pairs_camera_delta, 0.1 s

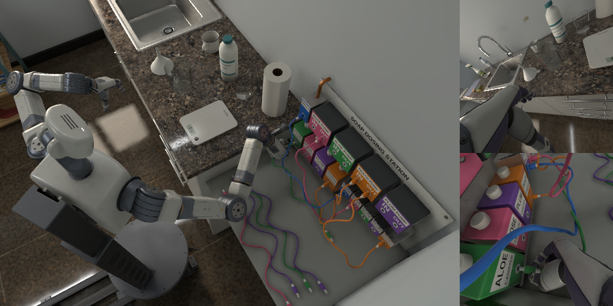R 263 -32 1535, 52 -21 83, 37 93 0, 4, tips 13 32 125, 16 57 126, 7 45 63, -10 43 56, -22 42 51. L -481 -224 1425, 4 50 87, -46 78 -42, 96, tips 15 12 123, 21 -106 124, 4 -106 125, -13 -107 122, -28 -104 102. Base. Camera 1375, -4 -50 -87

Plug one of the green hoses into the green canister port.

R: position x=+3 y=-3 z=+0 rotation rx=+0.4 ry=+0.4 rz=+0.0 grip=-4 thumb thumb_x=+4 thumb_y=+24 thumb_z=-8 index index_x=+5 index_y=-24 index_z=-10 middle middle_x=+0 middle_y=+0 middle_z=+0 ring ring_x=+0 ring_y=+0 ring_z=+0 little little_x=+0 little_y=+0 little_z=+0 | base forward=+0 left=+0 turn_left=+0.0
